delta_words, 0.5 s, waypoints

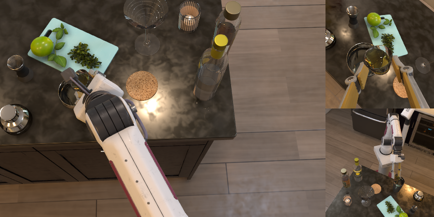R -171 834 357, -32 75 57, 55 -34 76, 51. Camera 2115, 2 94 34, 100 -2 0

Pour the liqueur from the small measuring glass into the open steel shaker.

R left 8 up 2 away 12 tipaway 8 ccw 18 tipright 14 close 9
